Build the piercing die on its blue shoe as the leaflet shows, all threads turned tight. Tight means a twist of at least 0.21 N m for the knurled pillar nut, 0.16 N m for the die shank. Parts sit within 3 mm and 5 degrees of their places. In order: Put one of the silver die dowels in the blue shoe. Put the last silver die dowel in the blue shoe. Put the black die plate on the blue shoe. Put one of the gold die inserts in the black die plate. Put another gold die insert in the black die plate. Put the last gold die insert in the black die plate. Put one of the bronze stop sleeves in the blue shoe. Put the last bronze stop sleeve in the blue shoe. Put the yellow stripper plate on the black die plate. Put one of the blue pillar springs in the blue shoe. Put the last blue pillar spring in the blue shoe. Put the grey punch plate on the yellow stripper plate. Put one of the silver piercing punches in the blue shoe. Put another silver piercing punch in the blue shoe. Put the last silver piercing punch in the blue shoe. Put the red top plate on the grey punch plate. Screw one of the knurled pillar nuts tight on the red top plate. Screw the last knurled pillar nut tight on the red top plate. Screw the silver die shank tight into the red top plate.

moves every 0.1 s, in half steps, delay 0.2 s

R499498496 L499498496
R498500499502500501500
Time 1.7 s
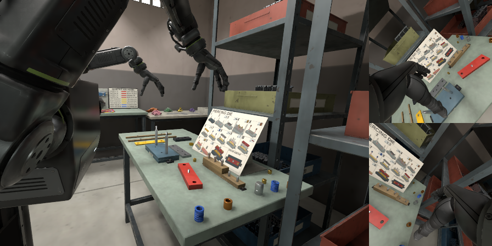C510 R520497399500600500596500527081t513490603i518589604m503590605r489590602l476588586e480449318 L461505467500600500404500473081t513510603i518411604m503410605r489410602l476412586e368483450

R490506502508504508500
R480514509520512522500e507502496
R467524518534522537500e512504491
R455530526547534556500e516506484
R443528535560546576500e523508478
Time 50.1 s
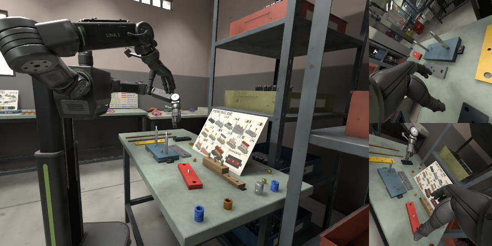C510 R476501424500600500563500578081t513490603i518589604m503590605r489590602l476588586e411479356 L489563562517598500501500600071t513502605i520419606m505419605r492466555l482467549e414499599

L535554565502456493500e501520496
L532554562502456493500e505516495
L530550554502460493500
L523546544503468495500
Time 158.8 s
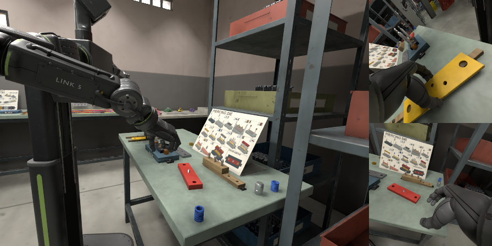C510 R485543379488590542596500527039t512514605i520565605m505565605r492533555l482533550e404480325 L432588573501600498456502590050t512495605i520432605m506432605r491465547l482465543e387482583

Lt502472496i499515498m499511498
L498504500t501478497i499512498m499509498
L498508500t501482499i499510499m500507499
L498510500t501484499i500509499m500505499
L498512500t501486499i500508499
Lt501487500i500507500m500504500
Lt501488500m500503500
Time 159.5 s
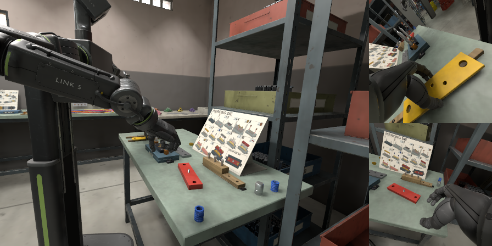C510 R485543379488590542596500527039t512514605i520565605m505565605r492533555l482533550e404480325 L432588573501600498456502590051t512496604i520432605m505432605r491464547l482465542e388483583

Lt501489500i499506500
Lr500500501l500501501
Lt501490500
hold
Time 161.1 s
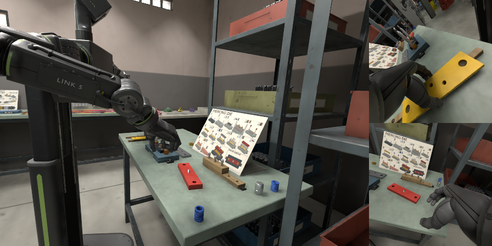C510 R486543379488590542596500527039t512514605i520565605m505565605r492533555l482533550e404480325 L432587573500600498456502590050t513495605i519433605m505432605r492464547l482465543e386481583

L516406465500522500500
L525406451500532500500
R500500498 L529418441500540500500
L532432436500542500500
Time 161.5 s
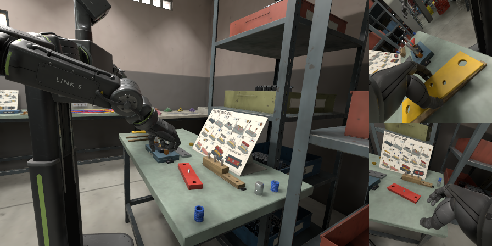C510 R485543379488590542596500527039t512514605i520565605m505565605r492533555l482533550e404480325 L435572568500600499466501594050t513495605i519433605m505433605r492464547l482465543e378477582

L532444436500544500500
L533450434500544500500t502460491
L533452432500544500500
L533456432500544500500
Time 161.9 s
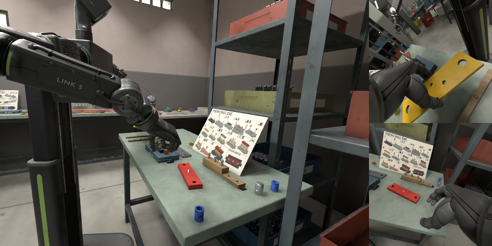C510 R485543379488590542596500527039t512514605i520565605m505565605r492533555l482533550e404480325 L440562557500600499491501600050t513495605i519433605m505433605r492464547l482465543e380476583

L531458433500544500500
L533460432500544500500
L532462430500542500500
L533464428500542500500
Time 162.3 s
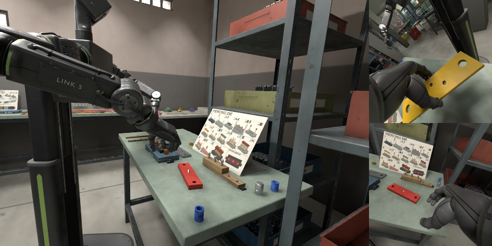C510 R485543379488590542596500527039t512514605i520565605m505565605r492533555l482533550e404480325 L446555546499600499517501599050t512495605i519432605m505432605r492464547l482465543e389479583

L533468428500544500500
L535470427500544500500
L535476427500544500500
L535480427500542498500
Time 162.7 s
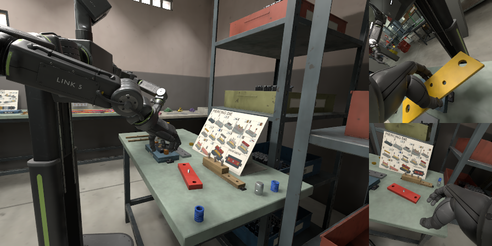C510 R485543379488590542596500527039t512514605i520565605m505565605r492533555l482533550e404480325 L452550534499600500542501591050t512495605i519432605m505432605r492464547l482465543e402483582

L535484425500544498500e600510471
L535486425500544498500e603496466
L536488423500544500500e607486459
L536490423500542500500e611480448
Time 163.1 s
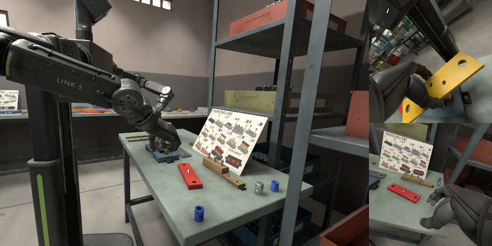C510 R485543379488590542596500527039t512514605i520565605m505565605r492533555l482533550e404480325 L459548521499600500564500577050t512495605i519432605m505432605r492464547l482465543e418485578

L535492425500540500500e605472443
L531492435500538498500e593472442
L527494444500532498500e579476443
L521498453500528498500e567478446
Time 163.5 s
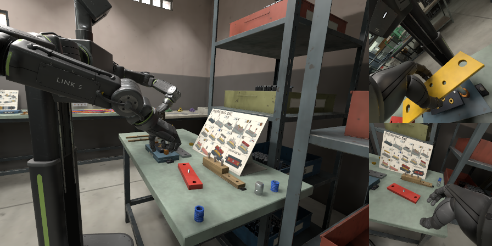C510 R486544379488590542596500527039t512514605i520565605m505565605r492533555l482533550e404481325 L465548508499600500581501559050t512495605i519432605m505432605r492464547l482465543e436481568

L514506466500520498500e551478456
L507516480500512498500e533488469
L502516491e520494481
Le510498489
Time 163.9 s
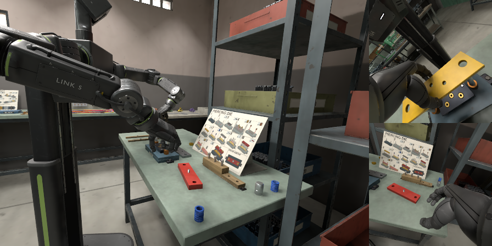C510 R485544378488590542596500527039t512514605i520565605m505565605r492533555l482533550e404481325 L468549501499600500588500547050t511495605i519432605m505432605r492464547l482465543e445478561

hold
hold
hold
hold
L498496500
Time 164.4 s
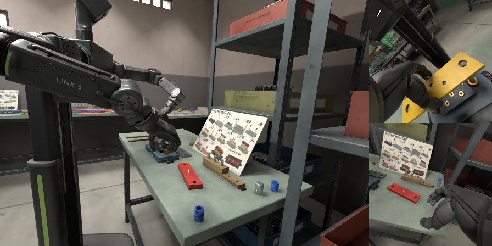C510 R485543379488590542596500527039t512514605i520565605m505565605r492533555l482533550e404480325 L469551501500600500588500547050t511495605i519432605m505432605r492464547l482465543e446478560

L496500501498500500500
L494506500496500501500e503498497
L494512500497502503500e505502495
L494516500e508500492
L496518501498500500500e508500492
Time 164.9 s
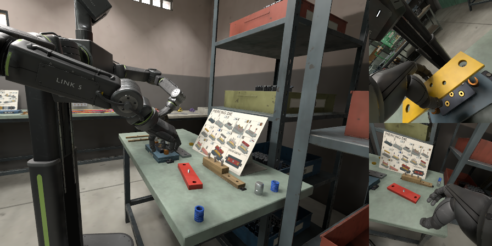C510 R485543379488590542596500527039t512514605i520565605m505565605r492533555l482533550e404480325 L468552501499600499588501547050t511495605i519432605m505432605r492464547l482465543e446478560

L496520501e510504489
L498522500e505508495
L496522501e506514492
L497522503e506516492
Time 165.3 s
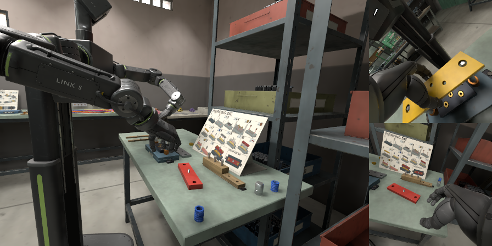C510 R485543379488590542596500527039t512514605i520565605m505565605r492533555l482533550e404480325 L468556501498600498589502546050t511495605i519432605m505432605r492464547l482465543e447479558

L498520500e506512492
L496524501e506512492
L498526500
L498532500
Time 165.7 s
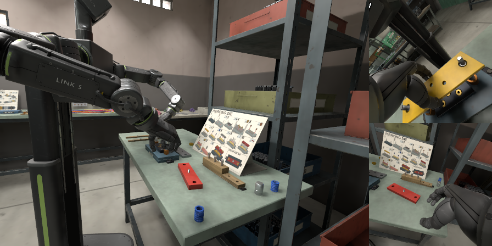C510 R485543379488590542596500527039t512514605i520565605m505565605r492533555l482533550e404480325 L468561501498600498589502546050t512495605i519433605m505432605r492464547l482465543e448481557

L498538500
L496542501
L496548501
L498556500t504460490m500516496
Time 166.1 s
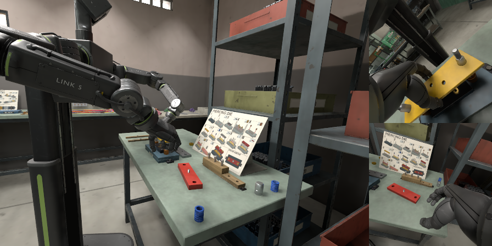C510 R485543379488590542596500527039t512514605i520565605m505565605r492533555l482533550e404480325 L468567501498600498589502546050t512495605i520433605m505432605r492464547l482465543e449484556

L496546499i499515497m500504500
L494532500
L492522500t504466491
L494514500i499517497
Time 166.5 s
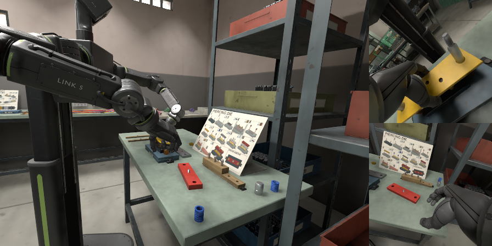C510 R486544379488590542596500527039t512514605i520565605m505565605r492533555l482533550e404481325 L469575501499600498588502547038t512489604i519437604m505441603r492464547l482465543e450490554

L493506498
hold
hold
hold
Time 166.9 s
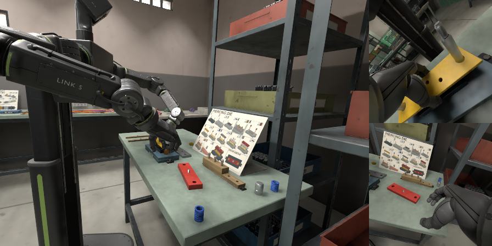C510 R486543379488590542596500527039t512514605i520565605m505565605r492533555l482533550e403481325 L469578501499600498588502547038t512489604i520437604m505441604r492464547l482465543e450491553

L496494501
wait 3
L498496500
hold
hold
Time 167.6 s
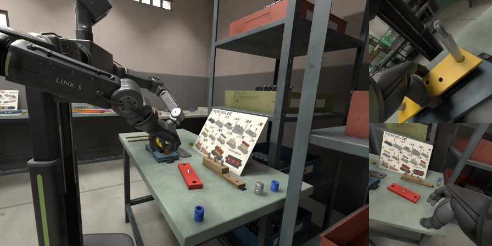C510 R485543379488590542596500527039t512514605i520565605m505565605r492533555l482533550e403481325 L469579501499600498588502547038t512489604i520436605m505441604r492464547l482465543e450492553

L496494501
Lt503468492
L496498501t501484498i499509499m500503499
Lt500501500i500500501m500500501
Li500499500m500499500
Lt500501500i500499500m500498500
Lt501500500i500499500m500498500
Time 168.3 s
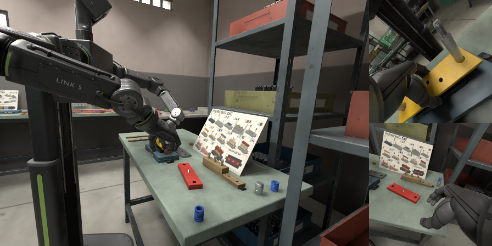C510 R485543379488590542596500527039t512514605i520565605m505565605r492533555l482533550e404480325 L468579501499600498588502547043t512492604i520434605m505440605r492464547l482465543e450492553

Lt500501500i500498500m500497500
Lt500506500i500491500m500488500r500500502l500501503
Lt500510500i500486500m500481500r500502505
Lt500508499i499487499m500481499r500501503l501502503
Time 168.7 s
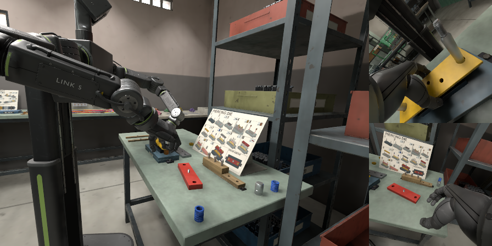C510 R485543379488590542596500527039t512514605i520565605m505565605r492533555l482533550e404480325 L469579501499600498589502546050t512495605i520430605m505434605r492464547l482466543e450492553

Lt500502500i500496500m500488499r500502505l501501504
Lm500499500r500501504
Li500503500m500504501r500501504
Li500502500m500505501l500500501
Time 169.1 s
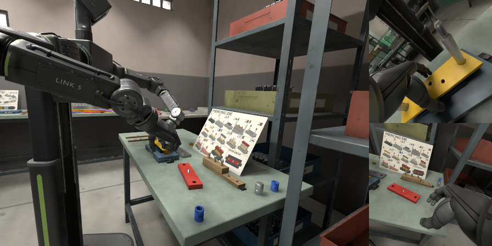C510 R485543378488590542596500527039t512514605i520565605m505565605r492533555l482533550e404480325 L469578501499600498589502546070t512501604i520420605m505416604r492466553l482467548e450492553

Ll500500501
hold
hold
L497484503500498500500
L495464503
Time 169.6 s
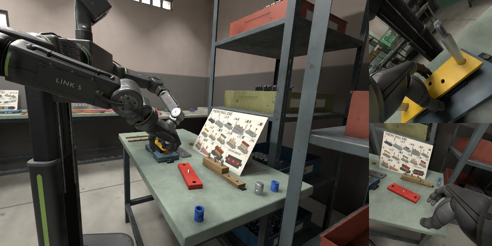C510 R485543379488590542596500527039t512514605i520565605m505565605r492533555l482533550e404480325 L469579501499600498589502546066t512500605i520422605m505421605r492466555l482467550e450492553

L497454513500488500500
L503460528500474500500
L506472542500462500500
L511482551500456500500e459484543
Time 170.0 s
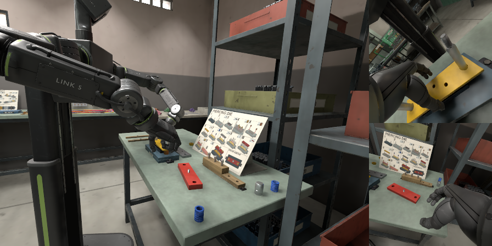C510 R485543378488590542596500527039t512514605i520565605m505565605r492533555l482533550e404480325 L468572503499600498585502552066t512500605i520422605m505421605r492466555l482467550e447488557

L511488553500454500500e457488542
L511492553500452500500e456486540
L509492551500452500500
L509492553500452500500
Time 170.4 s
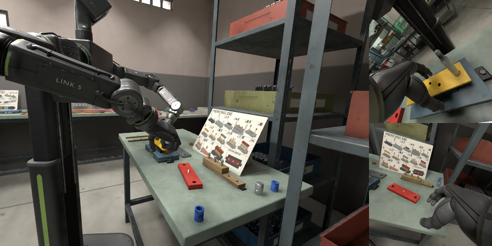C510 R485543379488590542596500527039t512514605i520565605m505565605r492533555l482533550e404480325 L471570511499600498568502573066t512500605i520422605m505421605r492466555l482467550e440486565

L509490551500454500500
L507490552502454500500
L504490550502454500500
L502490549502452500500
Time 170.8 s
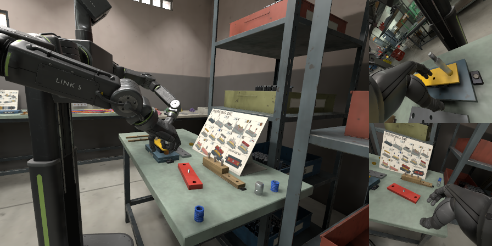C510 R485543379488590542596500527039t512514605i520565605m505565605r492533555l482533550e404481325 L473569520500600498545502589066t512500605i520422605m505421605r492466555l482467550e432485571

L498490548500452500500
L493492547500454498500
L491492548500454498500e448490523
L487492547500454500500
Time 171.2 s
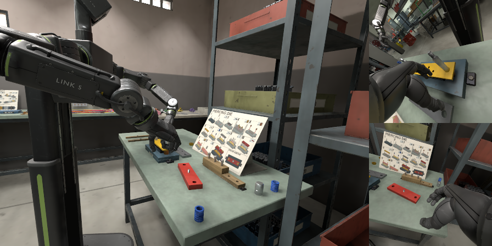C510 R485543379488590542596500527039t512514605i520565605m505565605r492533555l482533550e404481325 L473567529500600498519502598066t512500605i520422605m505421605r492466555l482467550e422484576

L484490545500452500500
L482490542500454500500
L479490540502454500500
L477490541502454500500
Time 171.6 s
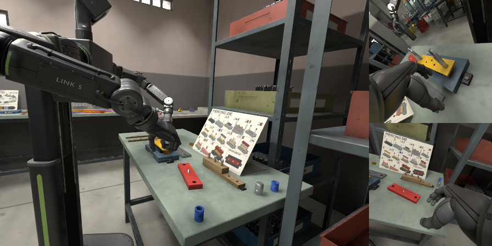C510 R485543379488590542596500527039t512514605i520565605m505565605r492533555l482533550e404480325 L471566537501600499491501600066t512500605i520422605m505421605r492466555l482467550e412482580

L473490540500452500500
L471490540500452500500
L468490539500454500500
L466490537500454500500
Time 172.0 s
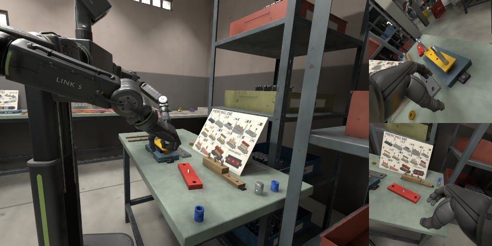C510 R485543379488590542596500527039t512514605i520565605m505565605r492533555l482533550e404480325 L467564544501600500463501593066t512500605i520422605m505421605r492466555l482467550e400481583

L464490536500454500500
L462492536500452500500e421498497
L462490536500452500500e420500493
L460490537500454500500e421502491
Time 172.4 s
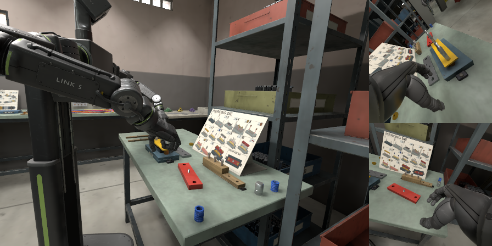C510 R485543379488590542596500527039t512514605i520565605m505565605r492533555l482533550e404480325 L461563550501600500439501579066t512500605i520422605m505421605r492466555l482467550e387480583

L463490534500458500500e429498489
L466492529500462500500e439496488
L473494523500468500500
L478494518500474500500
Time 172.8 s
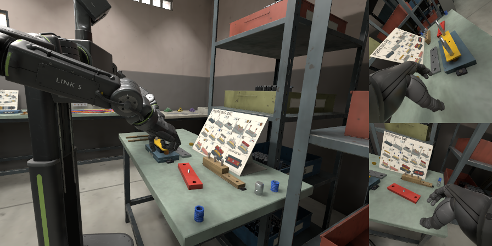C510 R485543379488590542596500527039t512514605i520565605m505565605r492533555l482533550e404480325 L455561556501600500421501561066t512500605i520422605m505421605r492466555l482467550e375480581

L484496512500484500500
hold
hold
hold
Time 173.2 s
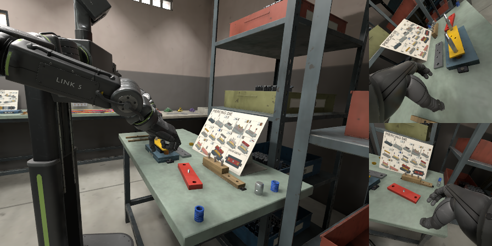C510 R485543379488590542596500527039t512514605i520565605m505565605r492533555l482533550e404480325 L452561559501600500414501551066t512500605i520422605m505421605r492466555l482467550e370479580

hold
B500498502
B500492508
B500483516
B500475524
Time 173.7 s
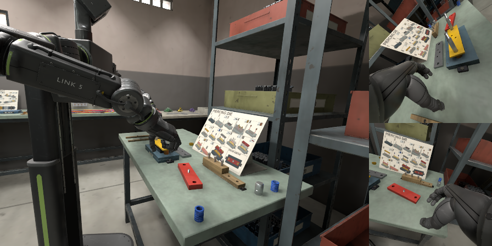C510 R486543379488590541596500528039t512514605i520565605m505565605r492533555l482533550e405480324 L451561559501600500413501550066t512500605i520422605m505421605r492466555l482467550e369479579

B501467532
B502460539
B502453545
B502448550
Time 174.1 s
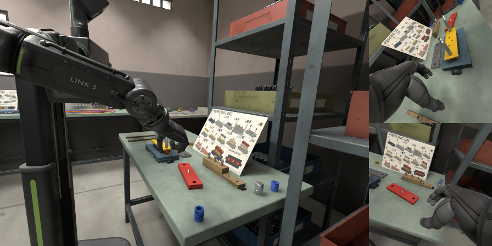C510 R494543375484590540593500537039t512514605i520565605m505565605r492533555l482533550e419480313 L443561551501600500409501542066t512500605i520422605m505421605r492466555l482467550e359479564

B502443555
B503439560
B504436563
B504434564
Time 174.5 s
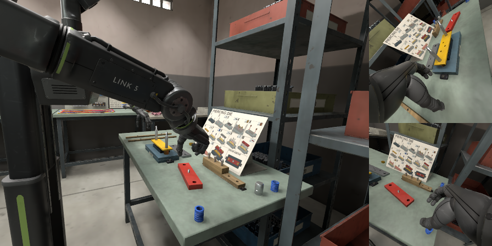C510 R509543372478590537586500552039t512514605i520565605m505565605r492533555l482533550e445480298 L430561537501600500404501527066t512500605i520422605m505421605r492466555l482467550e345479536

B504433565
B504433565
B504435564
B503437562
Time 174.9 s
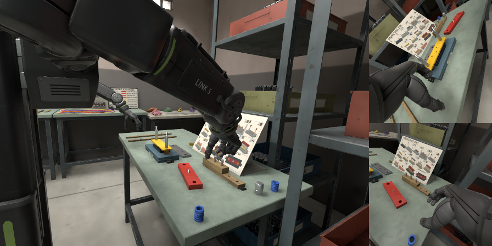C510 R528543370471590532574500567039t512514605i520565605m505565605r492533555l482533550e479480286 L418560516501600501400501507066t512500605i520422605m505421605r492466555l482467550e335479499

B503440559
B503444555
B502449550
B502455544
